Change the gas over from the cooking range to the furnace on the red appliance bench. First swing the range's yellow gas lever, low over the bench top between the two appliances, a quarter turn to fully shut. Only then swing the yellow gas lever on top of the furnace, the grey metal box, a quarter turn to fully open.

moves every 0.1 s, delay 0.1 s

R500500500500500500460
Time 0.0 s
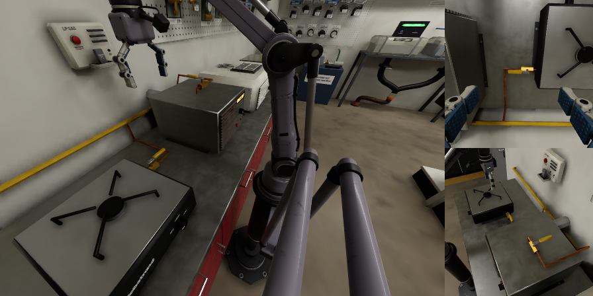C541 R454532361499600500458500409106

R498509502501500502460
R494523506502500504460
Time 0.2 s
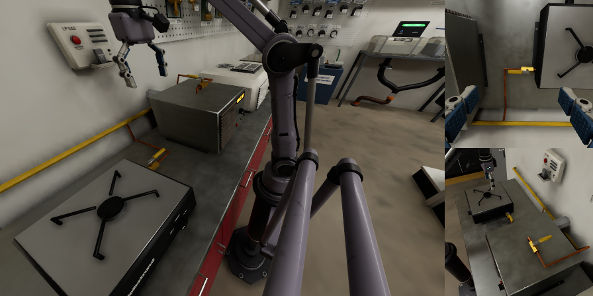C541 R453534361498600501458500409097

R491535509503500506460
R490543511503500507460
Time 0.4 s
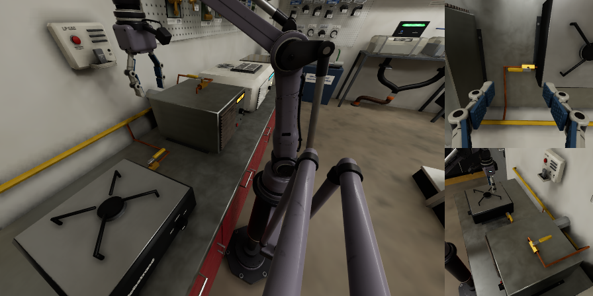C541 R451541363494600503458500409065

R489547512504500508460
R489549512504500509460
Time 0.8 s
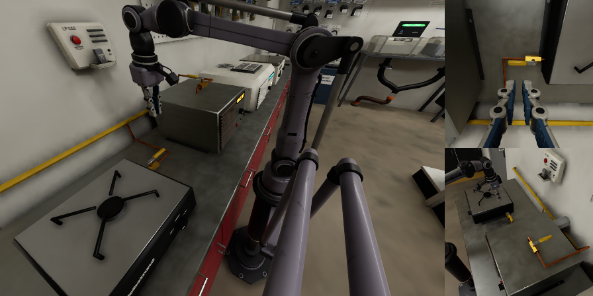C541 R446563368481598509458500409000

R492548508504500508500
R493549508504500508500
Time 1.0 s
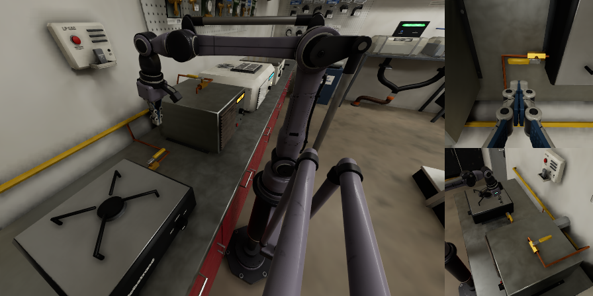C541 R444574370475596512458500409000

R493548508504500508500
R494546507504500508500
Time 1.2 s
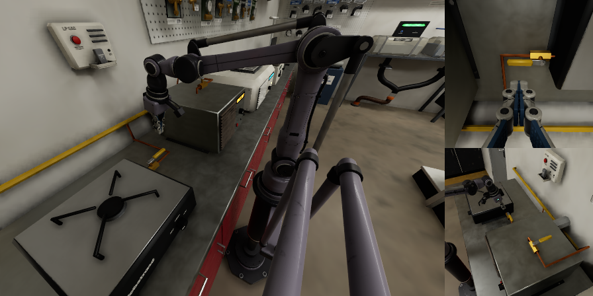C541 R443584372469594514458500409000

R495541505504500507500
R496533504503500506500
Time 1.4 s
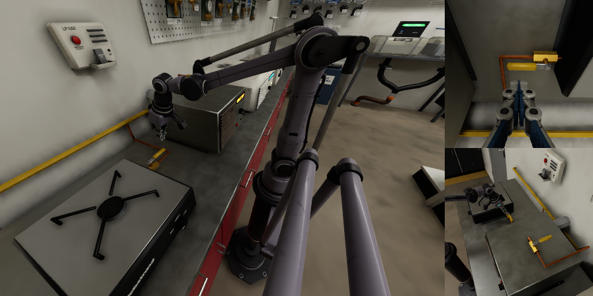C541 R442594373464592517458500409000

R498521502502500504500
R500508501
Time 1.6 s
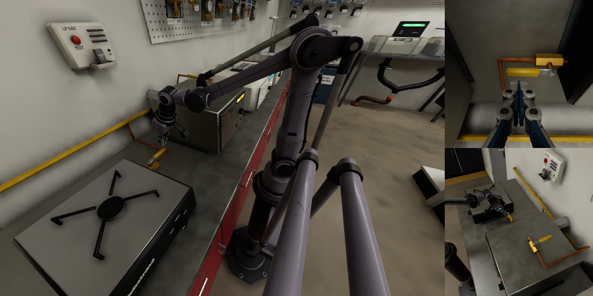C541 R441599373460590519458500409000

hold
hold
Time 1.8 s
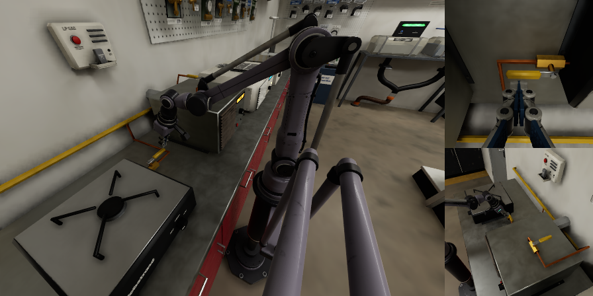C541 R441599373460590519458500409000

R500502500
R502513499
R503525498
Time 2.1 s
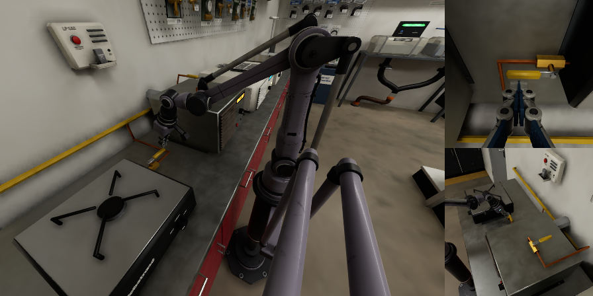C541 R441600373460590519458500409000

R501531498
R498531500
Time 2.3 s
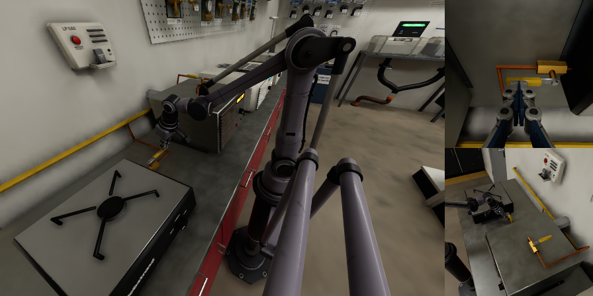C541 R442607373460590519458500409000

R494523502499500500500
R490513505
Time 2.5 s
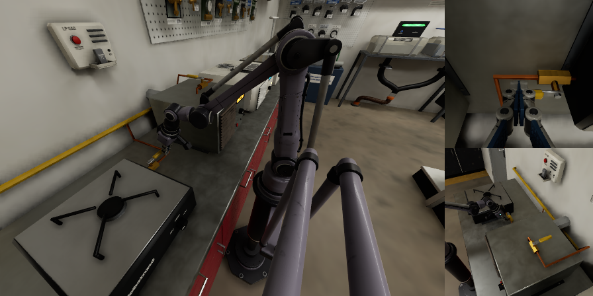C541 R441613373460590519458500409000

R488505507
R488501509
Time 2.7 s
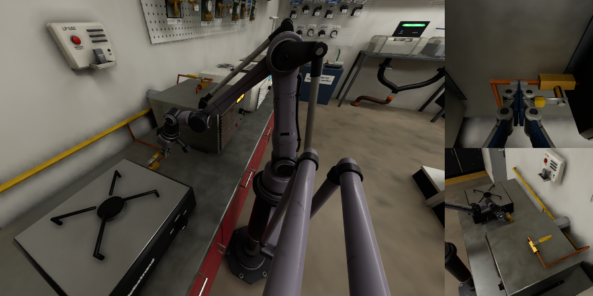C541 R438616374460590518458500409000

R485500510
R481499512
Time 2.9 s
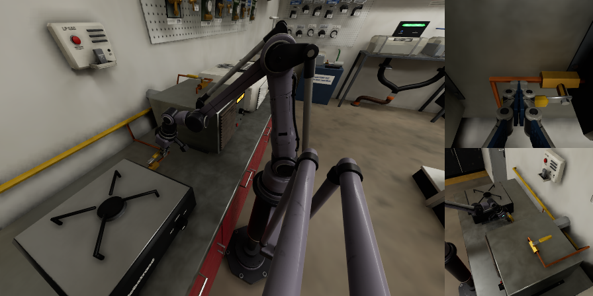C541 R436616376461590518458500409000

R476498510
R472498508
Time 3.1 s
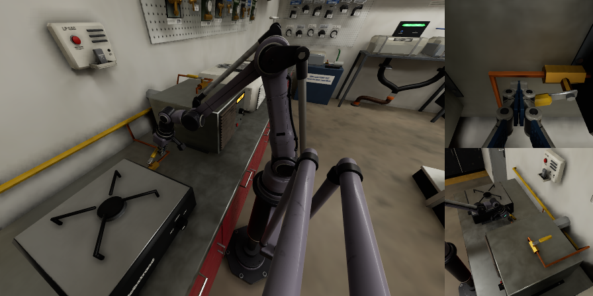C541 R432616378461590518458500409000

R469498503
R469497497
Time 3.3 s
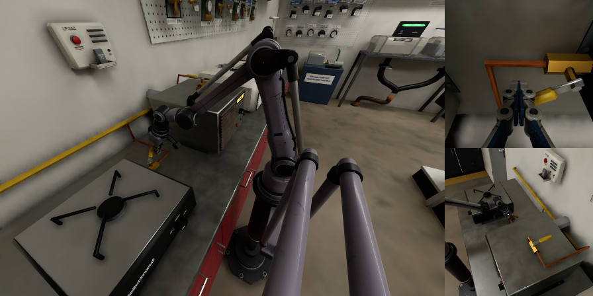C541 R426615380461590518458500409000

R472497492
R476498490
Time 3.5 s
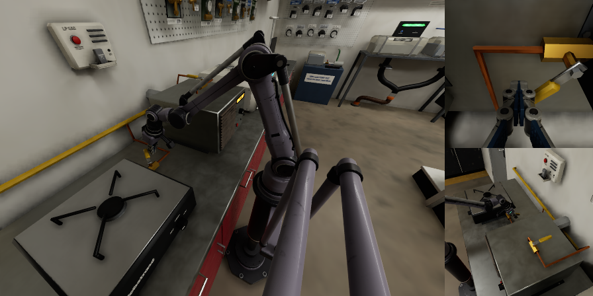C541 R420615379461590518458500409000

R482498490
R487498490
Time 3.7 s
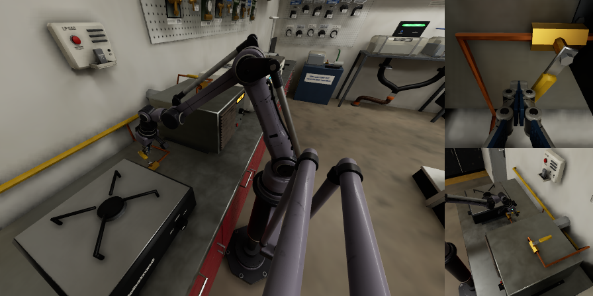C541 R415615377461590518457500409000

R491499491
R493499493
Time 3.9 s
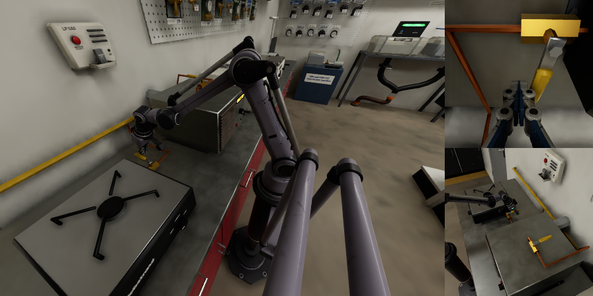C541 R413614375461590518458500409000

hold
hold
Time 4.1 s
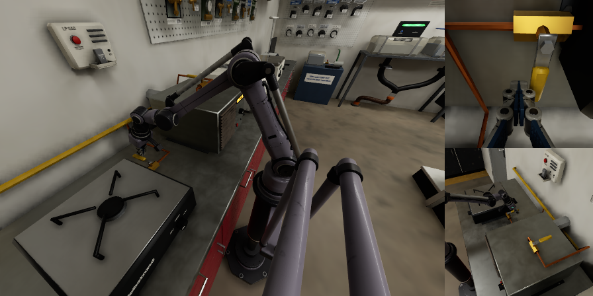C541 R412614374461590519457500410000

hold
R501490501
R504479505
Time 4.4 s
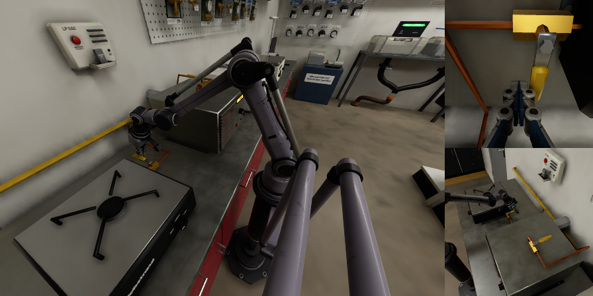C541 R412614374461590519457500410000

R509468509
R512461511
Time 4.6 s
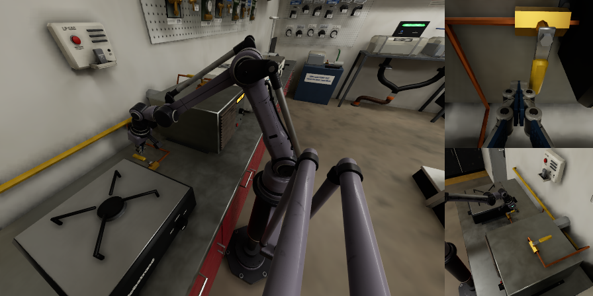C541 R413608376460590518458500409000

R516457513
R519455515
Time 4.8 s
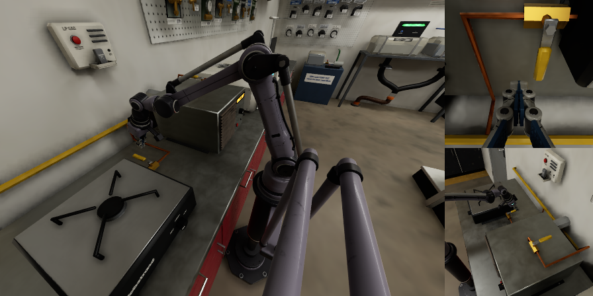C541 R416599378460590518458499409000

R521455517
R523457520500501499500
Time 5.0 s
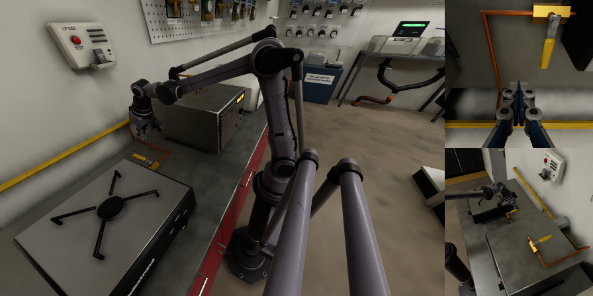C541 R420589381460590518458500409000

R525460523
R527462526500500500500
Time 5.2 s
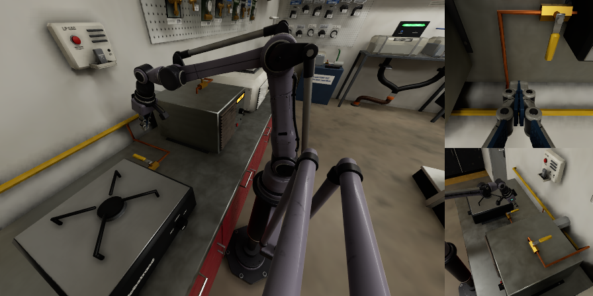C541 R424582385461590518457500410000

R528466529
R529469532
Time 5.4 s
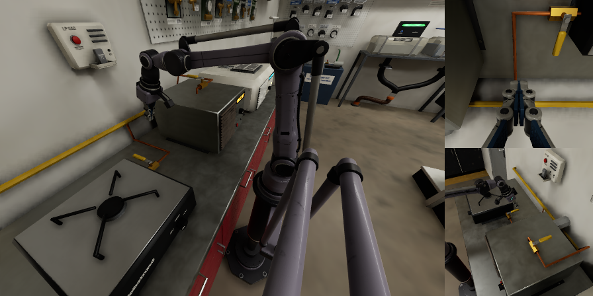C541 R432571392461590518457499410000

R530472535
R530476536
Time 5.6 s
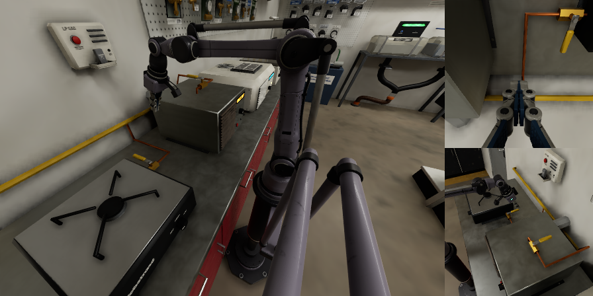C541 R438565399461590518457499410000

R530480538
R530483539
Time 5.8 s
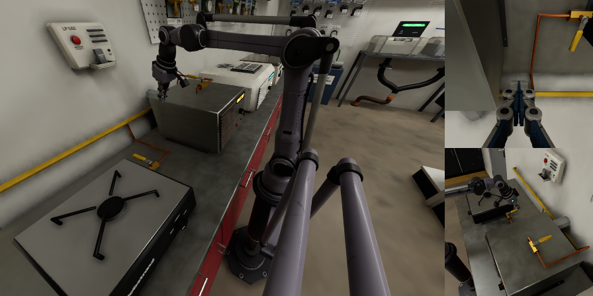C541 R445560407461590518457499410000

R530486541
R530489542500500499500
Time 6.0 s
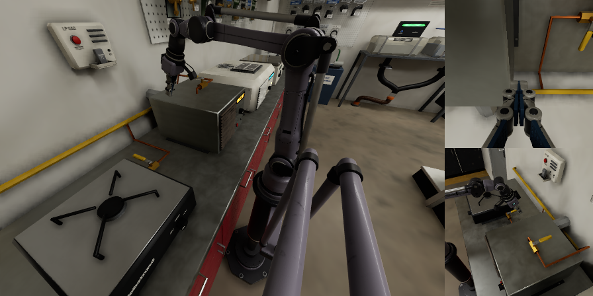C541 R451556416461590518457499410000

R528493542
R526497541
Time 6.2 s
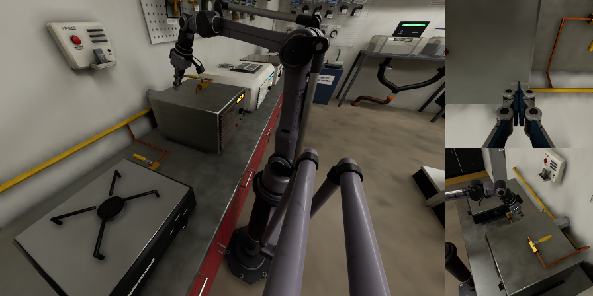C541 R458554425462591517457499410000

R522500536
R516501527
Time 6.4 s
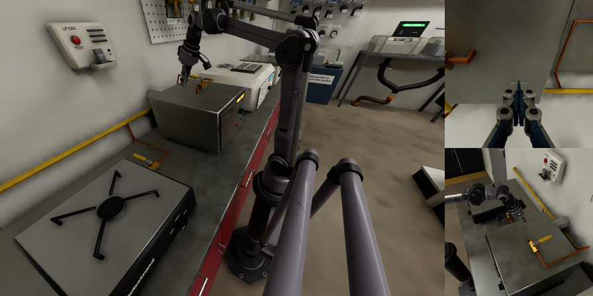C541 R463554434462591518457499410000

R509501515
hold
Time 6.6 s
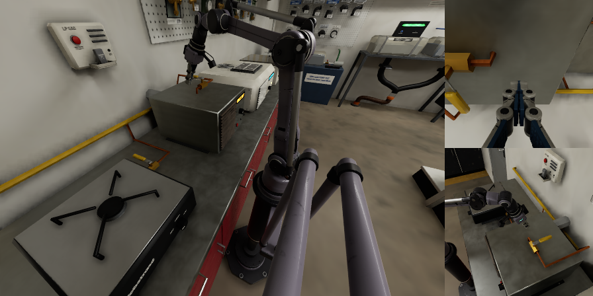C541 R466554439462591518457500410000

hold
hold
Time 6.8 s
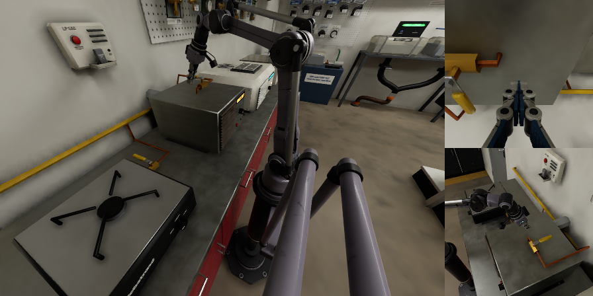C541 R467554439462591518457500410000

R495501509500502500500
R489502519500505500500
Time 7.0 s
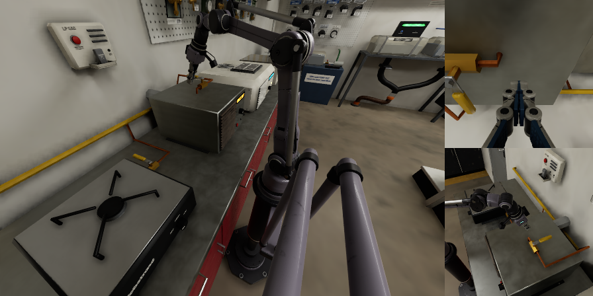C541 R467554440462591518457500410000

R486502528500507500500
R485502532501508500500
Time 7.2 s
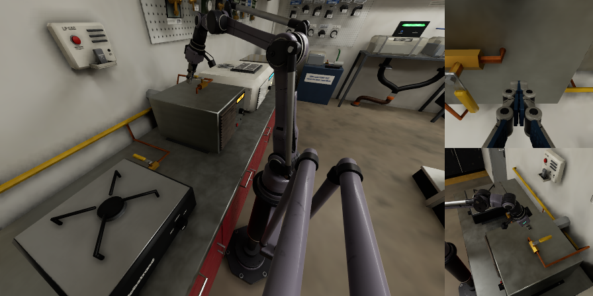C541 R464554445463591519453500412000

R488502532501508500500
R492503528500506500500
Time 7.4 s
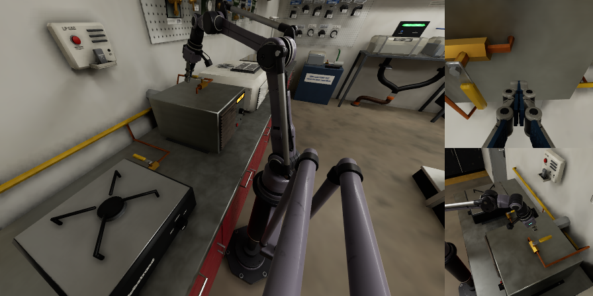C541 R460555452464591522448500415000

R497502522500505500500
R501501517
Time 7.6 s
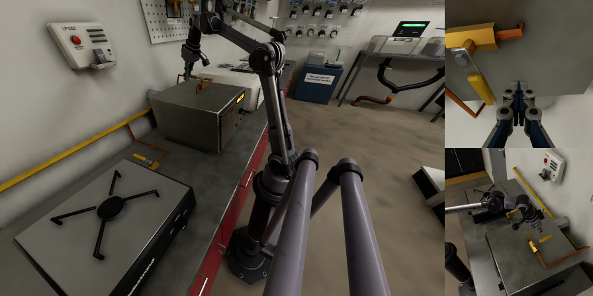C541 R459556458465591523444500417000

R503500515501502501500
R505500517
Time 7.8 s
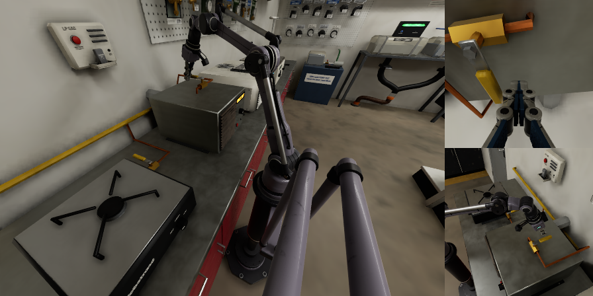C541 R460556461466591524443500418000

R506499519500500500500
R509500522
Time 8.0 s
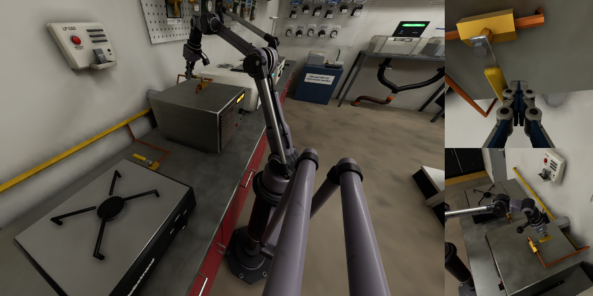C541 R461555465465591524442500419000

R513500522
R518500522
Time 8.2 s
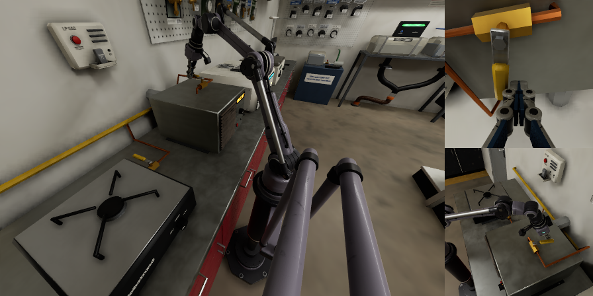C541 R463555469465591524442500418000

R523501520
R527501517
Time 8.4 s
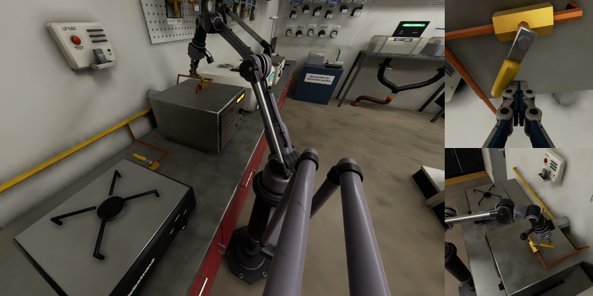C541 R465555472465591524442500418000

R528501512
R526501507
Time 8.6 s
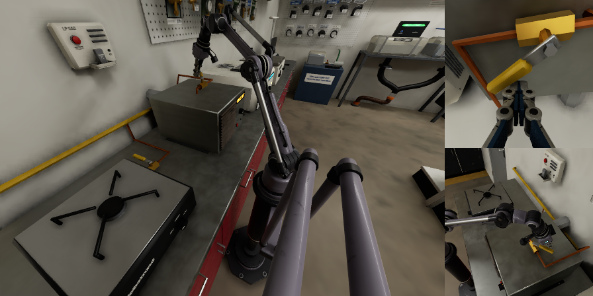C541 R472555476465591524442500418000

R522501503
R517501500
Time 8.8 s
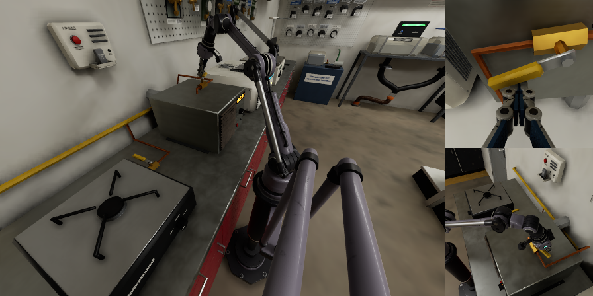C541 R477555477465590524442500418000

R513500499
R510500499
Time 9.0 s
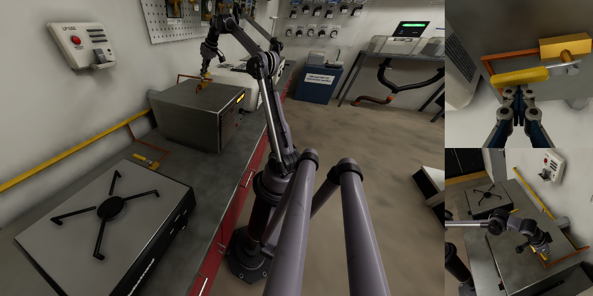C541 R480555477465590524442500418000

hold
hold
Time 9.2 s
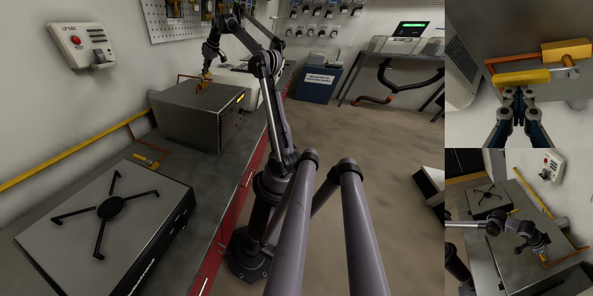C541 R481555477465590525442500418000

R502489501501500500500
R501476501502500501540
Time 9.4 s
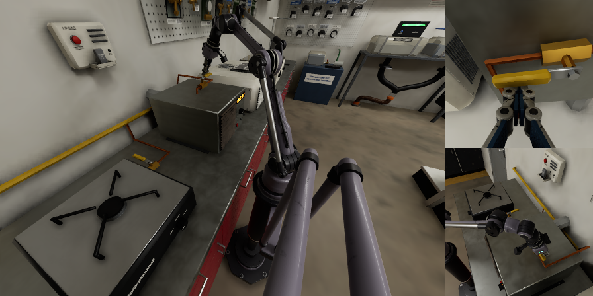C541 R481555477465590525442500418000

R506467495502500503540
R515464488503500504540
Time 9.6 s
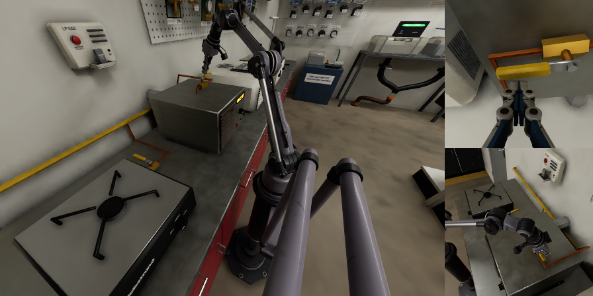C541 R481549477464589526442501418002

R527467481503500505540
R535474475503500505540
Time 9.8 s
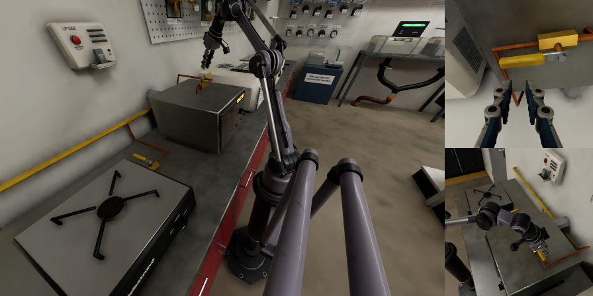C541 R486541474461588528442501418046

R536484476503500505540
R529491480503500504540
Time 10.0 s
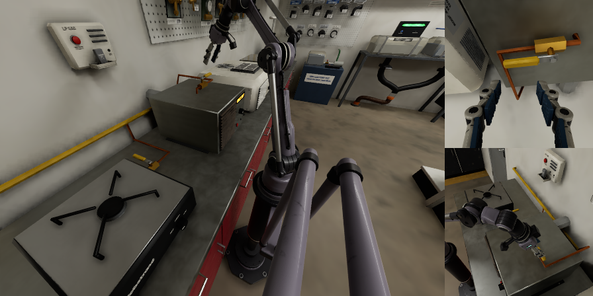C541 R494536468458585530442500418071

R517495488502500502523
hold
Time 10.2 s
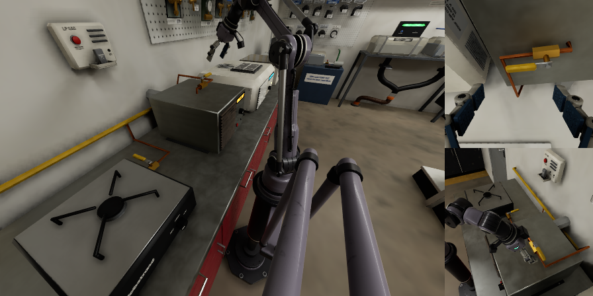C541 R499534465455584532442500418103

hold
hold
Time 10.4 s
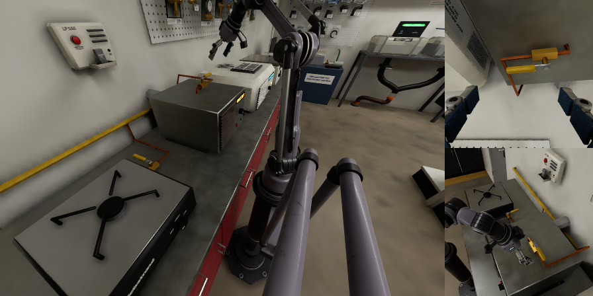C541 R500534464455583532442500418106

hold
hold
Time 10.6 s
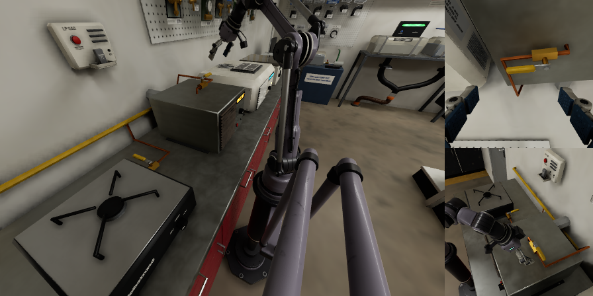C541 R500534464455583532442500418106

hold
hold
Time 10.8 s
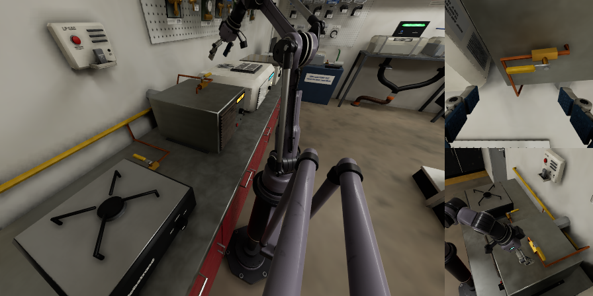C541 R500534464455584532442500418106

hold
hold
